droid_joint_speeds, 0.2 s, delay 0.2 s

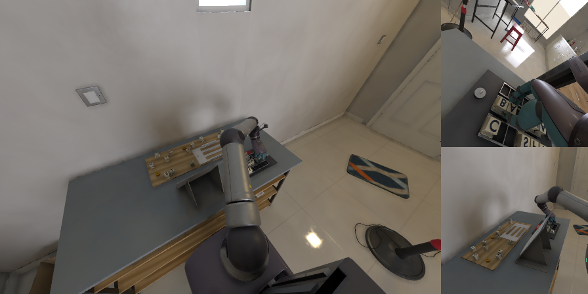R joints 27 77 -41 45 15 94 130, 433 -430 793, -1 3 -100, -100 4 1, 19, tips 15 28 124, 24 61 126, 7 62 125, -10 43 56, -22 42 51. Torso joints 628. Base. Head -31 44. Camera 13 110 1517, 61 -36 -70, -51 -86 0

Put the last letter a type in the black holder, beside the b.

[-0.11, -0.20, -0.04, 0.09, -0.07, 0.09, -0.09, 0.71, 0.005, 0.011, 0.000, -0.001, 0.007, 0.000, -0.001, 0.005, 0.000, 0.001, -0.011, 0.011, -0.002, -0.005, 0.006, 0.000, 0.000, 0.000, 0.00, 0.00, 0.00]
